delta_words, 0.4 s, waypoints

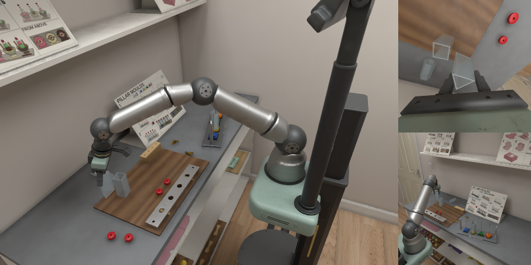R -401 692 729, -25 97 -3, 8 -1 -100, 46. Camera 1671, -3 57 82, 100 5 0

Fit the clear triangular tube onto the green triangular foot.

R right 28 up 81 away 36 tipaway 0 close 10
